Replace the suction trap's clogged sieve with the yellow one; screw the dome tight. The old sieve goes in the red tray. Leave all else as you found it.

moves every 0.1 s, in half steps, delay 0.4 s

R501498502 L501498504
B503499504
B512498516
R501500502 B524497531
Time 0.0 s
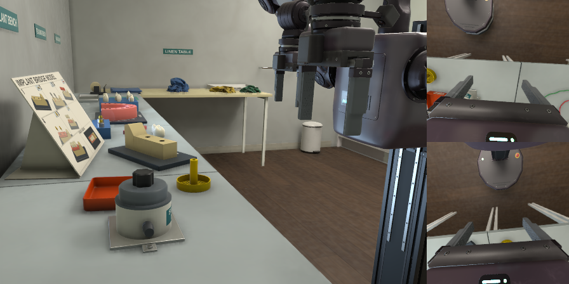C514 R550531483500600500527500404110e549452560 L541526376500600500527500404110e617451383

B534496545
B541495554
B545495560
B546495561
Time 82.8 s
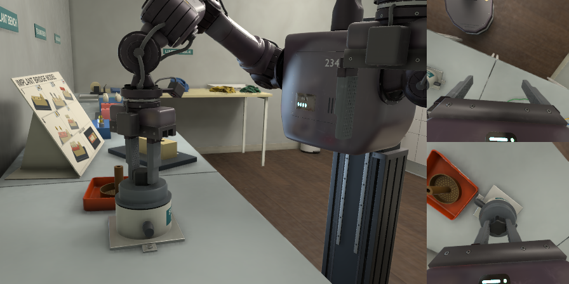C514 R471556401500600500581500442034e491474474 L549525343500600500558500419110e618451377

hold
hold
R501498504500464500500e512490493
R501498504500426500500
R503498503500406500500
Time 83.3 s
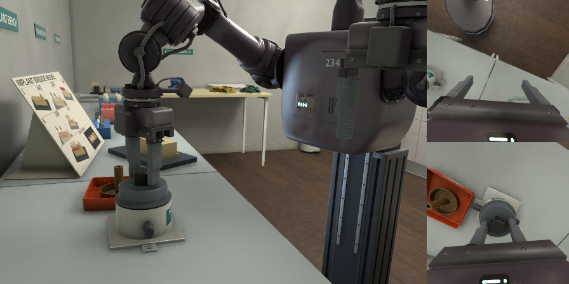C514 R471556401500600500572500431046e490475473 L550526343500600500558500419110e618451376

R501500504498396501500
R500498504498392501500
R500498504500392500500
R501498504500390500500e507500491
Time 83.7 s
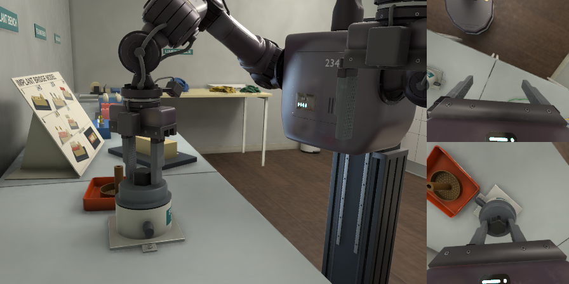C514 R471556401500600500592500462046e492473473 L549526343500600500558500419110e618451377

R503500503500390500500e498508494
R501500502498392501500e500506494
R501500502498390501500e502504495
R501498504500390500500e502506493
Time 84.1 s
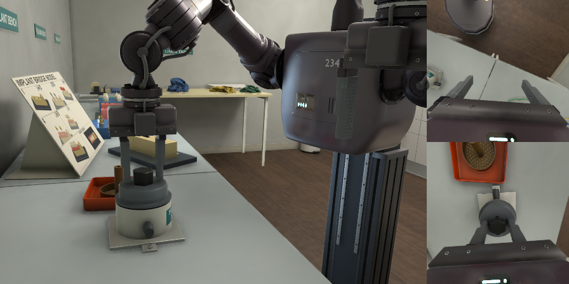C514 R471556401500600500591500542046e495469474 L549525343500600500558500419110e618451377

R501498504501392502500e502504493
R501498504500392500500e502504495
R501498504500390500500e504502494
R500498504498390501500e502502495
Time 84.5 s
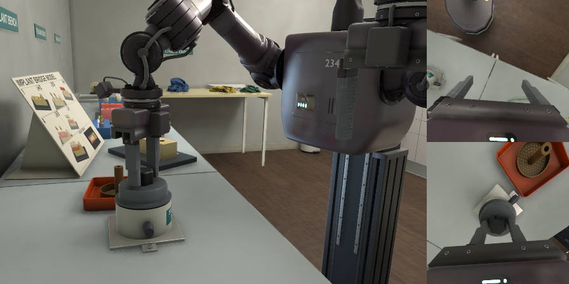C514 R471556401500600500530500595046e495469474 L549526343500600500558500419110e618451377

R500500504498390501500e500504496
R499498503500390500500e502506493
R501498502500390500500e503504492
R503500503500390500500e502504495
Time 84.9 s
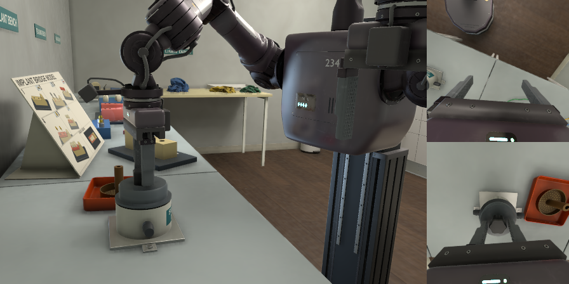C514 R471556401500600500450500586046e495469473 L549526343500600500558500419110e618451376

R501498504500392500500e500504496
R499498503498392501500e500502496
R501498502500390500500e500506496
R501498504500390500500
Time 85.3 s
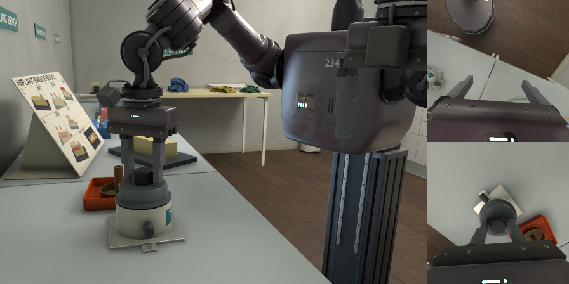C514 R471556401500600500402500520046e495469473 L549526343500600500558500419110e618451377

R501498504500392500500e507498495
R501498504500402500500
R501500504500416500500
R501498504500450500500
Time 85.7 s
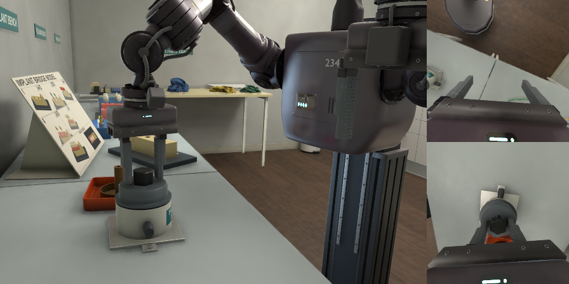C514 R471556400500600500419500441046e495469474 L549526343500600500558500419110e618451376

R501498504
hold
R499500503500500500460
R500500504500500500460
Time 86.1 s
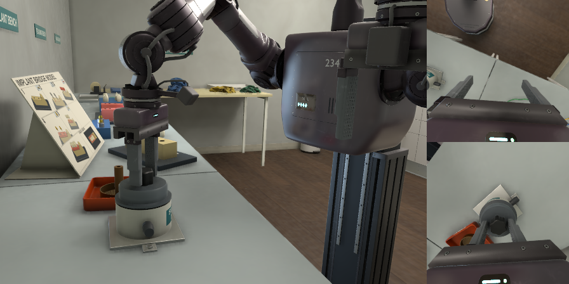C514 R471556401500600500474500403046e497466473 L549526343500600500558500419110e618451377

R501498504500500500460
R501498504498500501460
hold
hold
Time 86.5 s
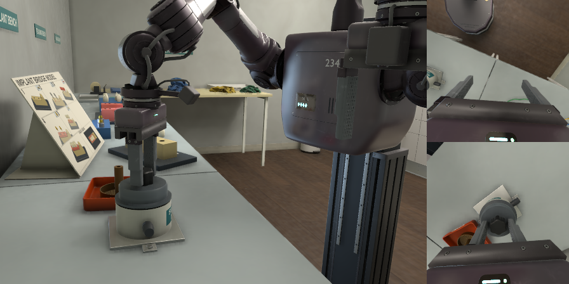C514 R471556401500600500477500403046e498466473 L549526343500600500558500419110e618451377

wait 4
R501498504500538500500
R501498504500574500500
R501498504500594500500
R502498506500604500500
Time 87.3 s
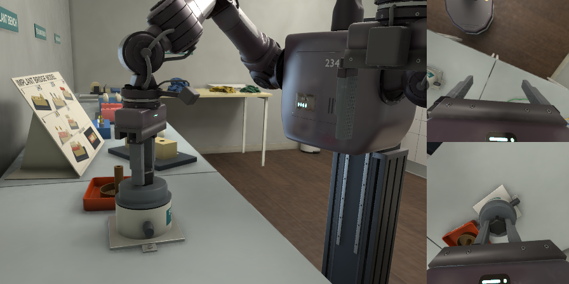C514 R471556400500600500477500403033e498466474 L549526343500600500558500419110e618451377

R502498506500608500500
R502498506500610500500
R502498506500610500500
R502498506500610500500e494516496
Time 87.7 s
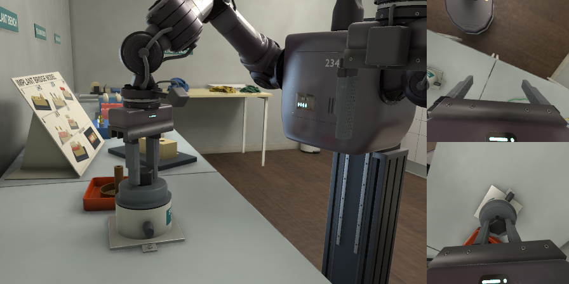C514 R471556400500600500436500423033e495469473 L549526343500600500558500419110e618451377

R502498506500608500500e502504495
R504498505500608500500e504502494
R504498505500610500500e502504495
R504498505500610500500e504502494
